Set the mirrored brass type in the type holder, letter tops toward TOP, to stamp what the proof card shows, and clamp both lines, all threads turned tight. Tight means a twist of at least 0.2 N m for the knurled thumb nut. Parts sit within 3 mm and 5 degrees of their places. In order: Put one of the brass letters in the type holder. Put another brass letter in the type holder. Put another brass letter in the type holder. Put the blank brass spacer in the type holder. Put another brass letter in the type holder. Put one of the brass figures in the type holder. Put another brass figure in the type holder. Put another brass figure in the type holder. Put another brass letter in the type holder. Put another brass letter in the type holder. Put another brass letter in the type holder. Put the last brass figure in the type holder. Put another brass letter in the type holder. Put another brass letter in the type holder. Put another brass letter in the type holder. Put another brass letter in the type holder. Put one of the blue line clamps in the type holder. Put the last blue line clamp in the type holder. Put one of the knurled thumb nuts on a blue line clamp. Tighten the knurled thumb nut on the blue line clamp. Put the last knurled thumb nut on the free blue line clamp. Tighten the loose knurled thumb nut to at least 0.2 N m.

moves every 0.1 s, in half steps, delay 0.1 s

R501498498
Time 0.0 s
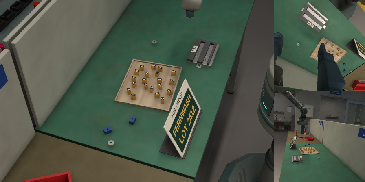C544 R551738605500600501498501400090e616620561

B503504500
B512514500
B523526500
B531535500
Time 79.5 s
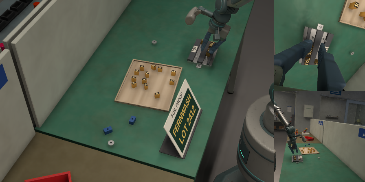C544 R567786608474596510411472535022e622664539

R421488422
R417494415500496500500
R414498413
R413500416499496502500
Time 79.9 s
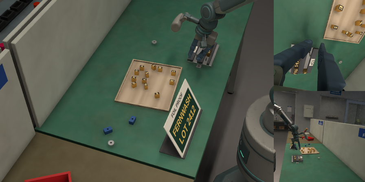C544 R550785591474596510410472533022e619664533

R413504416499496502500
R423514423
R440526438499496502500
R460532459
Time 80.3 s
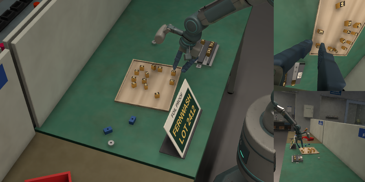C544 R534788576474596510409472530022e612665531

R480532479
R492522492
R499510498
hold
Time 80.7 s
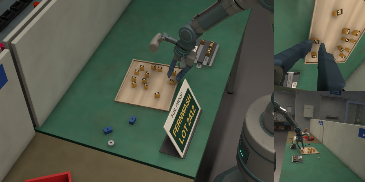C544 R531793573473596509409471530022e608666532

R501498498500500500500
hold
hold
R498506501
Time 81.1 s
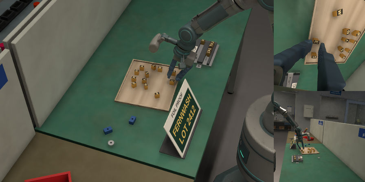C544 R530793573473596509409471530022e607667532

R496516501
R496522501
R499518498
R503512497
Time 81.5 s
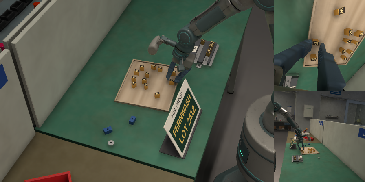C544 R530798574473596509409472530022e604668534

R507506496
hold
hold
hold
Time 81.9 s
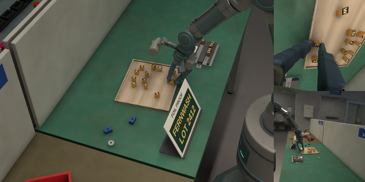C544 R530798573473596509409471530022e604668534

R502498499500500500491
hold
hold
hold
hold
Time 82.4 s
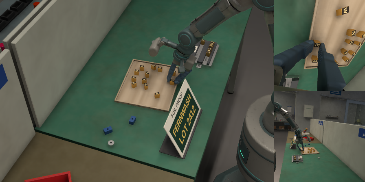C544 R530798574473596509409472530018e604668534

R501498498500500500493
R501498498500500500504
hold
hold
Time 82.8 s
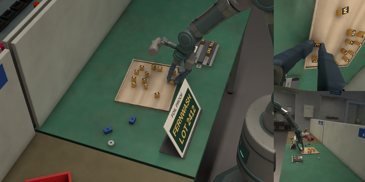C544 R530798574473596509409472530018e604668534

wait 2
R501490498
R501482498500498500500
R499468498500488500500
R501458502500474500500
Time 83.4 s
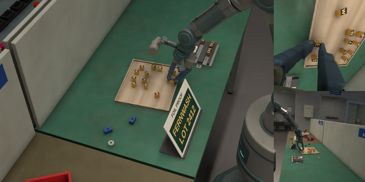C544 R530795573473596508408472527018e606667534

R508452514501452502500
R518454528499434502500
R527462545498420501500
R535474555500412500500
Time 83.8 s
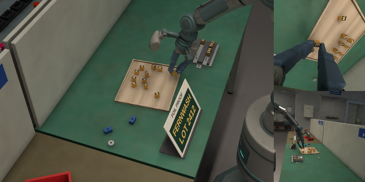C544 R533787579472596496405471486018e610667536

R540488557500408500500
R545494558500408500500
R547498558500408500500
R549498557500408500500
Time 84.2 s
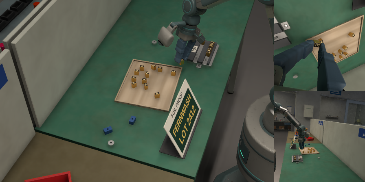C544 R542785592480596479434471430018e608670547

R551498557500408500500
R553498558500408500500
R554498560500408500500
R554498562500408500500
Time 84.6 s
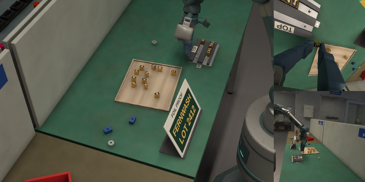C544 R552785604497596471491471405018e604676558

R557498563502408499500
R558500563502408499500
R559502565502406499500
R557506565502408499500
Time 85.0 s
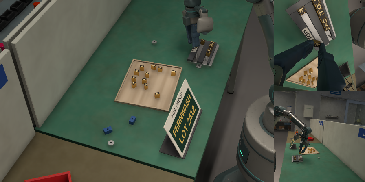C544 R564786618515596475552471420018e602681565

R551510559502414499500
R540514547502422501500
R527514530502442501500
R517514516502462499500
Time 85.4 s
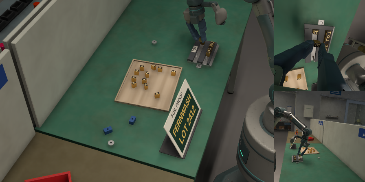C544 R573789628525596486586471458018e602683568

R508506506502480499500
hold
hold
R501498498
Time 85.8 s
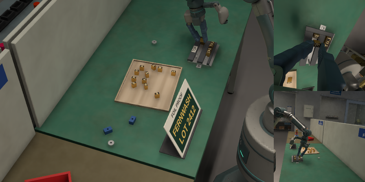C544 R573790629527596489589471465018e602683567

hold
R501506498
R503512497
R503516497
R502516499
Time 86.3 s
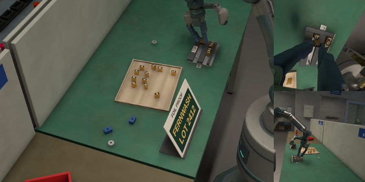C544 R573792629527596489589471465018e602683568

R502516499
R502512499
R504508501
R503506503
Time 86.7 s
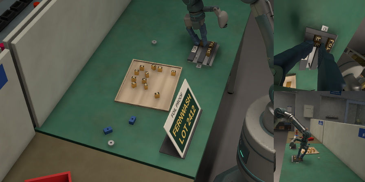C544 R574796630527596489589471465018e601685569

R503504503
R502504499
hold
hold
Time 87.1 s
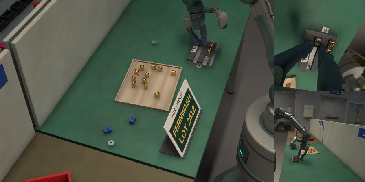C544 R574796630527596489589471465018e601685570

R501502498500502500510
R501502498500502500504
R502502499500500500500
hold
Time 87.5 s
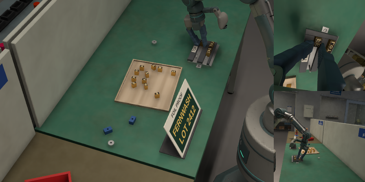C544 R574796630527596489589471465019e601685570

R502502499
hold
R502500499
R503496497
R503488497
R501478498
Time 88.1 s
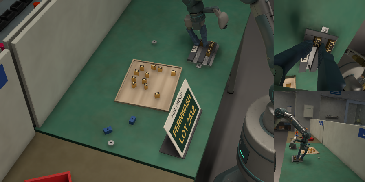C544 R574796630527596489589471465021e601685570

R497464495500498500500
R489452489500494500500
R472452472500486500500
R446462453500478500500
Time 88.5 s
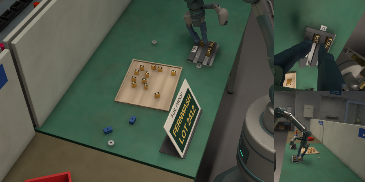C544 R572789629527596490590471467022e602682565

R425476435500472500500
R411488425500470500500
R406494420500468500500
R401496419501468502500
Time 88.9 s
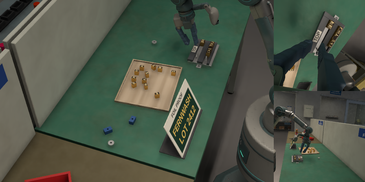C544 R556785615529596496595470486022e595680556

R401498419499466502500
R404498420499466502500
R404498420498466501500
R403498418500468500500
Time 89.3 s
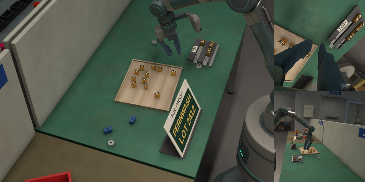C544 R535785599529596503595471510022e585681548

R401498419501468502500
R401498419499466502500
R402502421499466502500
R402506421498468501500
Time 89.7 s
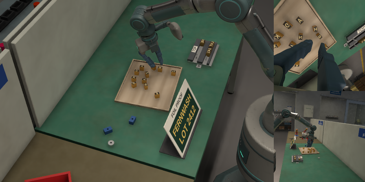C544 R514785582528596510590470533022e575686540

R412514428498468501500
R430526442499470502500
R454532461501476502500
R476532480501484502500
